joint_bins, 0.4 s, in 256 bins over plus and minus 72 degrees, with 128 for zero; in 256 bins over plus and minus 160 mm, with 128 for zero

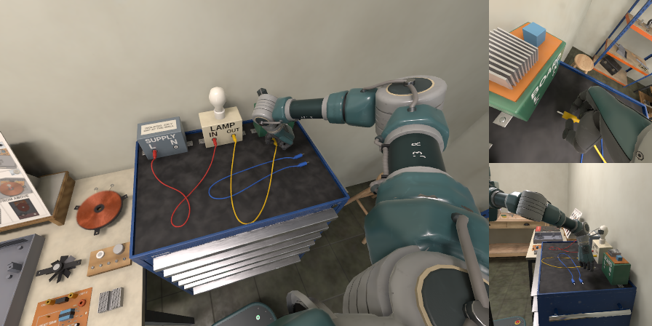R joints 87 53 -112 85 -115 78 -33, 572 -368 989, 23 15 -96, -21 -96 -20, 2, tips 17 34 106, 18 56 108, 6 45 63, -10 43 56, -22 42 51. Torso joints 852. Base. Head -25 52. Camera 122 -37 1567, 56 -26 -79, -42 -91 0

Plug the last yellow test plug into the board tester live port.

128 121 127 115 130 123 125 0 128 128 128 128 128 128 128 128 128 128 128 128 128 128 128 129 128 128 128 128 128
